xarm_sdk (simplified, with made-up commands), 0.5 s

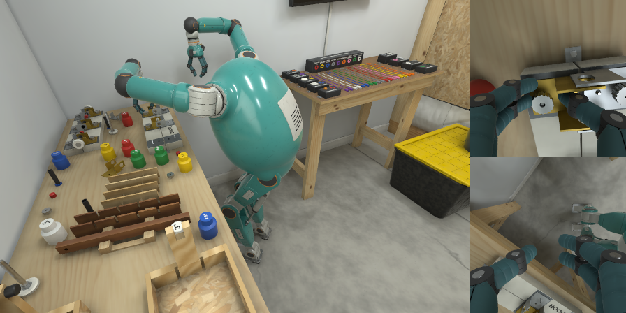R 356 -200 1062, 0 0 -100, -100 1 0, 25, tips 0 -22 145, 12 20 147, -12 20 147. L 587 15 918, 0 0 -100, -82 -57 0, 25, tips 0 20 145, 12 -19 146, -12 -25 147. Base. Camera -387 948 1443, 36 -73 -57, -92 -40 -7
right.set_servo_cartesian([355.6, -200.4, 1061.6, -179.7, 0.2, -90.4])
right.set_gripper_position(167)
right.move_thumb(0.0, -21.6, 145.3)
right.move_index(11.5, 20.3, 146.7)
right.move_middle(-11.5, 20.3, 146.7)
left.set_servo_cartesian([586.6, 15.4, 918.2, 179.8, 0.1, -55.1])
left.set_gripper_position(170)
left.move_thumb(0.0, 20.3, 145.2)
left.move_index(11.5, -19.4, 146.5)
left.move_middle(-11.5, -24.7, 147.3)
base.move(0.0, 0.0, 0.0)

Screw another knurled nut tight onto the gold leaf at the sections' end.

right.set_servo_cartesian([355.4, -200.6, 1061.7, -179.7, 0.2, -90.4])
right.set_gripper_position(165)
right.move_thumb(0.0, -21.4, 145.1)
right.move_index(11.5, 20.1, 146.9)
right.move_middle(-11.5, 20.1, 146.9)
left.set_servo_cartesian([583.5, 28.3, 916.0, 179.8, 0.1, -25.5])
left.set_gripper_position(147)
left.move_thumb(0.0, 20.3, 145.3)
left.move_index(11.5, -19.3, 146.7)
left.move_middle(-11.5, -18.5, 146.7)
base.move(-0.1, -0.2, 0.0)
